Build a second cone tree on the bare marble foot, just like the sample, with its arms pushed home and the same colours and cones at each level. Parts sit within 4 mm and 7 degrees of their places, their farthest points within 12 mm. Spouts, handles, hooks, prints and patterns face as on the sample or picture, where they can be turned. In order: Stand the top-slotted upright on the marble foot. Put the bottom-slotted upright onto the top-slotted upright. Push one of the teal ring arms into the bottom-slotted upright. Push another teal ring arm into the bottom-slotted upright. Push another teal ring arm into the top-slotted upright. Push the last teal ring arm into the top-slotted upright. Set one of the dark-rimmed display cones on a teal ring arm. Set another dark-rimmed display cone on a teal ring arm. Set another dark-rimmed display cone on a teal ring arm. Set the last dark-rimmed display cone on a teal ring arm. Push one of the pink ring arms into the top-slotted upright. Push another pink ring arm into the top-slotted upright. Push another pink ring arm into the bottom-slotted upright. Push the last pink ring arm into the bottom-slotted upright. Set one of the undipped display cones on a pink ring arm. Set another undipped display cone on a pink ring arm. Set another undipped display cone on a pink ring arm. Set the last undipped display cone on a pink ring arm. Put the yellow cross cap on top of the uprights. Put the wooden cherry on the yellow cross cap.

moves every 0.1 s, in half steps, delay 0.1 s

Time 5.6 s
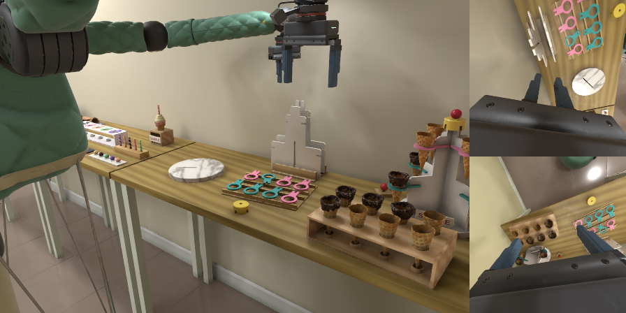C519 R539529452500600500433500574110e487416350 L546548591499600500408500460027e419500614

L558538476500438498500
L542528482502454498500
L523514490502472498500
L509506493500484498500
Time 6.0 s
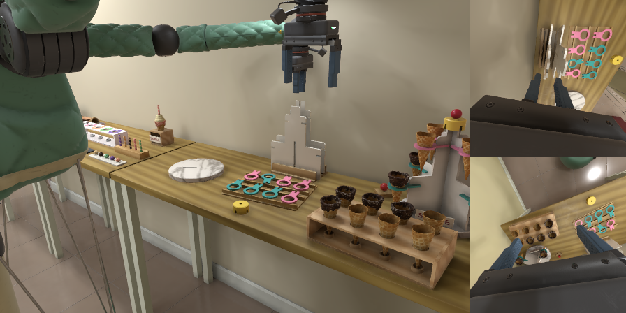C519 R539529452500600500433500574110e487416350 L558557586500600500432500426027e430504602

hold
hold
hold
hold
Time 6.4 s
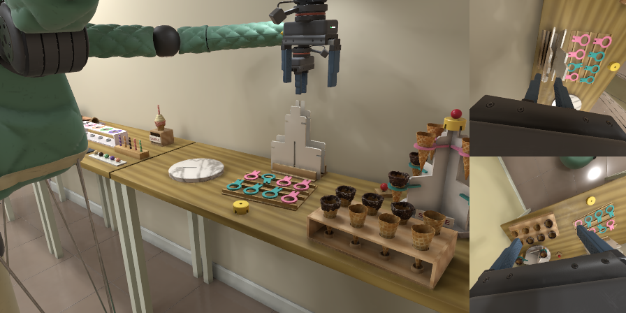C519 R539529452500600500433500574110e487416350 L559557586500600500436500423027e431504600

hold
hold
L494494499
L492492501
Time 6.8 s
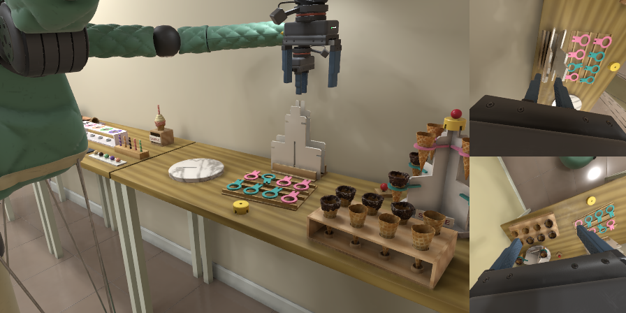C519 R539529452500600500433500574110e487416350 L559557586500600500436500424027e432504600

L492492501
hold
hold
hold
hold
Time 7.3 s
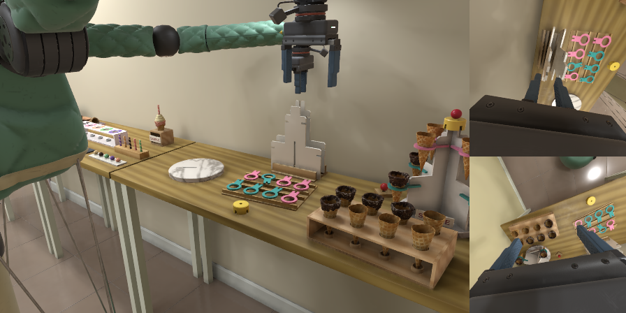C519 R539529452500600500433500574110e487416350 L559557586501600500436500424027e431504601

hold
hold
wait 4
L496506500
L496518500
